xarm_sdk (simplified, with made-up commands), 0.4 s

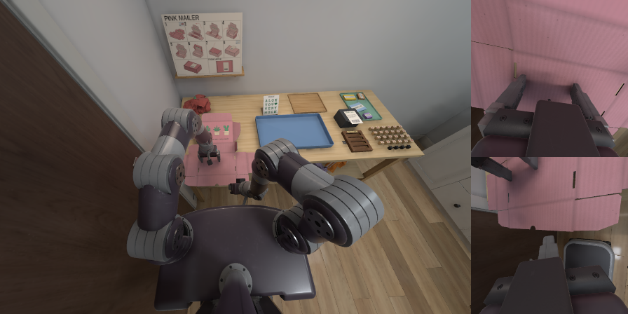R 304 1 840, 39 49 -78, 19 -87 -45, 0. L 493 116 815, 6 0 -100, 0 -100 0, 92. Base. Camera 7 -4 1623, 52 -3 -85, -6 -100 0
right.set_servo_cartesian([304.4, 1.1, 840.3, -150.0, -25.5, -1.8])
right.set_gripper_position(0)
left.set_servo_cartesian([492.9, 115.9, 815.4, 180.0, -3.2, -0.2])
left.set_gripper_position(828)
base.move(0.0, 0.0, 0.0)

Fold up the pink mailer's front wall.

right.set_servo_cartesian([306.7, 0.2, 827.8, -149.6, -25.3, -1.9])
right.set_gripper_position(1)
left.set_servo_cartesian([491.3, 116.8, 806.9, 180.1, -3.2, 0.1])
left.set_gripper_position(847)
base.move(-0.2, 0.0, 0.0)
